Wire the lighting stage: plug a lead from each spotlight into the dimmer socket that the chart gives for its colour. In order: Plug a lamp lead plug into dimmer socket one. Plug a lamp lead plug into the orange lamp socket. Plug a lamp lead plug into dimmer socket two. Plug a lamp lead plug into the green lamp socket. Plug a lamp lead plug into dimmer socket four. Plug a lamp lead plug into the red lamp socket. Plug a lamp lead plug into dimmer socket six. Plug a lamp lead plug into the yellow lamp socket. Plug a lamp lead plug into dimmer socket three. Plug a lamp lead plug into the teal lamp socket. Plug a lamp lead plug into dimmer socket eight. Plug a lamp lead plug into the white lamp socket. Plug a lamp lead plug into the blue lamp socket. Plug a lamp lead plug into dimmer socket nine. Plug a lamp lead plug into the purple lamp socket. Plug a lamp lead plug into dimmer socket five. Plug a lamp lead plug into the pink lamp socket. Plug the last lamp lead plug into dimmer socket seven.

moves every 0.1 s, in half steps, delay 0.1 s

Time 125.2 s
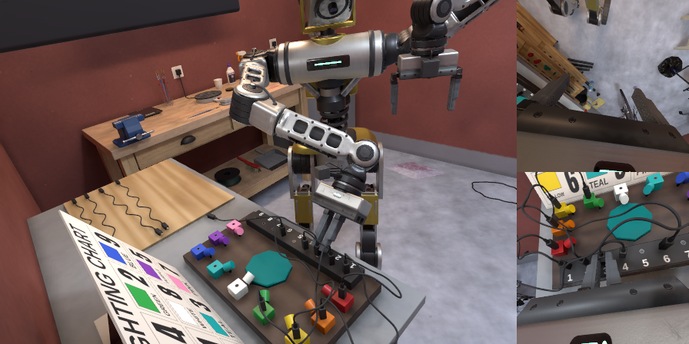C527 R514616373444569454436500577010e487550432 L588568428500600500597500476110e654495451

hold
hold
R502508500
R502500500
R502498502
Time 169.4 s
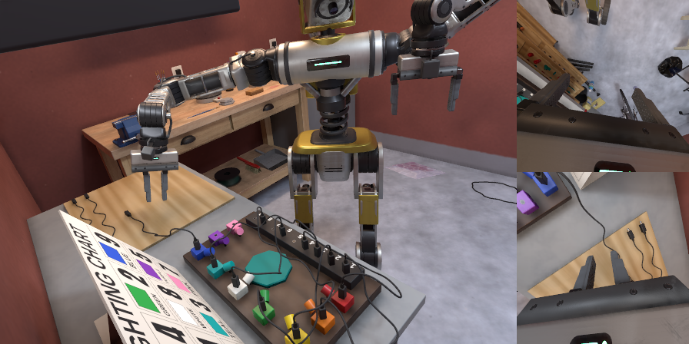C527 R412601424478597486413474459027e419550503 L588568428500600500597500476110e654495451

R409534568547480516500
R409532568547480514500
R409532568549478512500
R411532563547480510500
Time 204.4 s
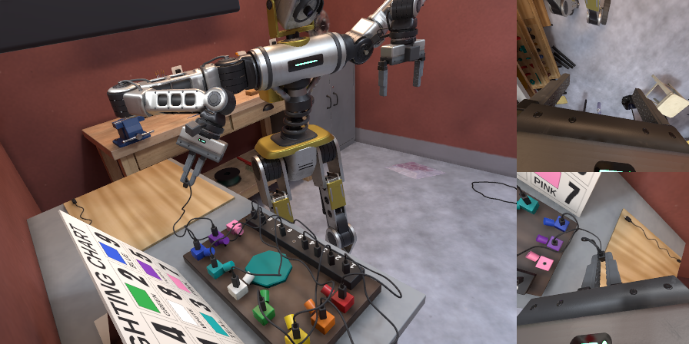C527 R447589416447580471415454526010e407541452 L595568476500600500594500535110e636495533

R594506476465528485500e572482396
R592506476465528485500e580474403
R606508473462530481500e604460401
R614508469460534479500e625446408
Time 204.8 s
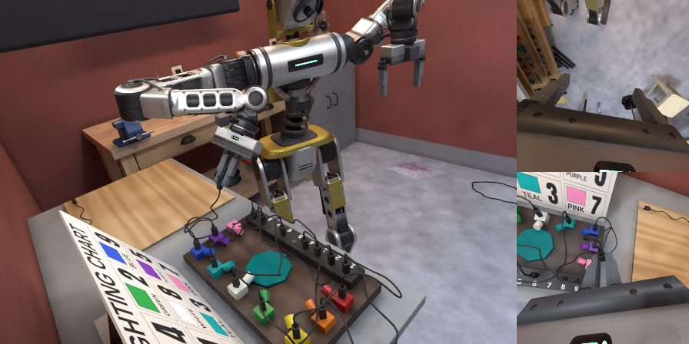C527 R466590411449577462419471551010e420538435 L595568476500600500594500535110e636495533

R616512469460534479500e638444423
R608520473464528483500e638458443
R594528476475520488500e623478462
R579532480488514495500e602500476
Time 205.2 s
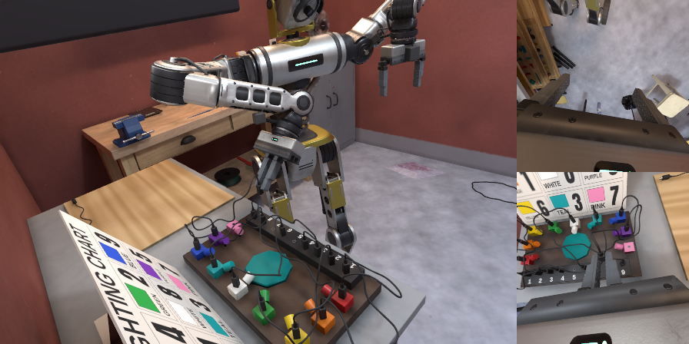C527 R492594404448571453432500574010e456527415 L595568476500600500594500535110e636495533

R565532485498508498500e581514485
R553530488502502500500
R537520491
R522512496
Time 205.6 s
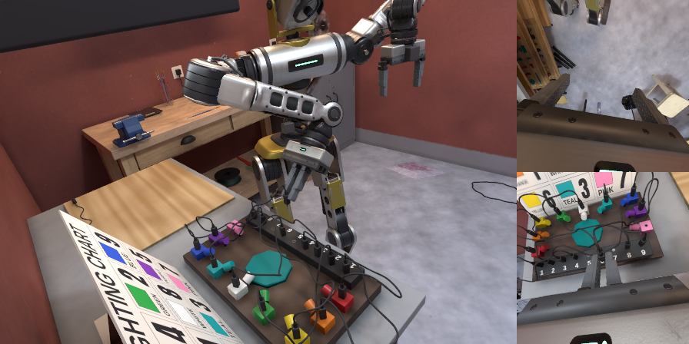C527 R503600401446571454435500576010e468529413 L595568476500600500594500535110e636495533

R510506497500500500500
hold
R500500500
hold
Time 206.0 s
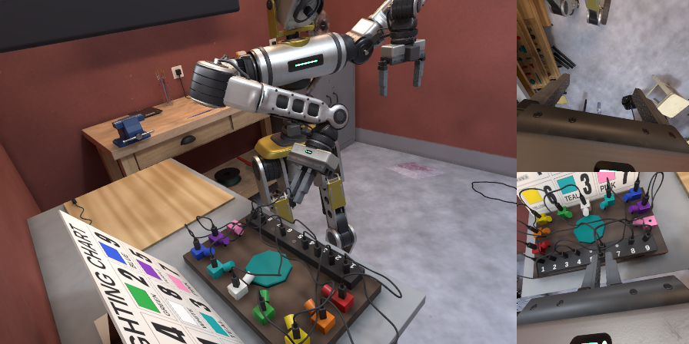C527 R505601400446571454435500576010e471530413 L595568476500600500594500535110e636495533

hold
R497496486
R494492470
R493490458
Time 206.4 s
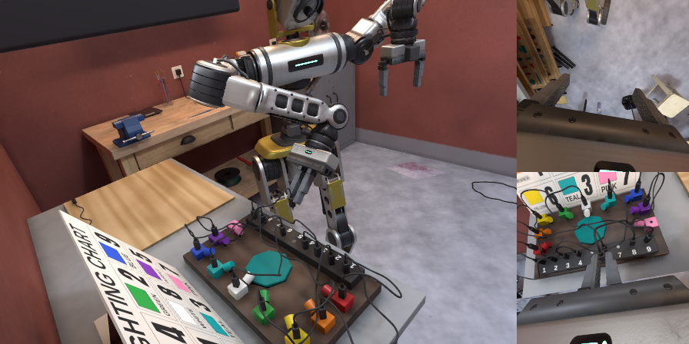C527 R504600397446571454435500576010e470530413 L595568476500600500594500535110e636495533

R492490450
R492498450498498502500
R493510458
R494526476
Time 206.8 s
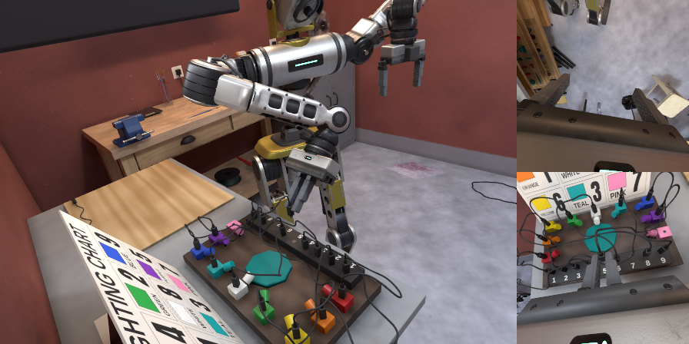C527 R503600388446570454435500576010e468529413 L595568476500600500594500535110e636495533

R499538490
R502542500
R504538502
R504532502
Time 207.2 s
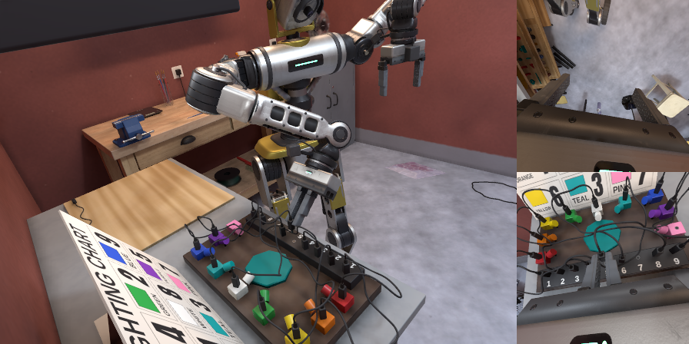C527 R502608386446570454435500576010e469534413 L595568476500600500594500535110e636495533

R502524502
R498520502
R498520500
R500522500
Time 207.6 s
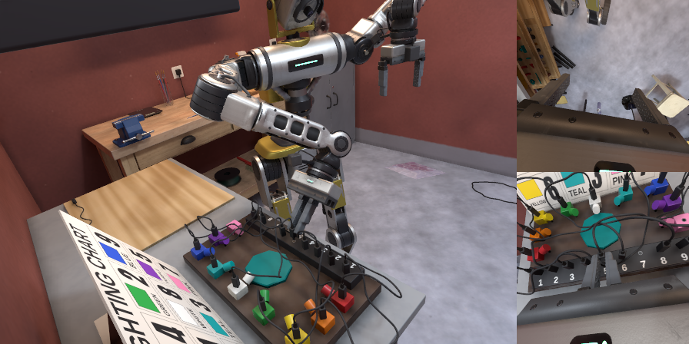C527 R502613387446570454435500576010e470537412 L595568476500600500594500535110e636495533

R500522502
R500524500
R500526500504500498500
hold
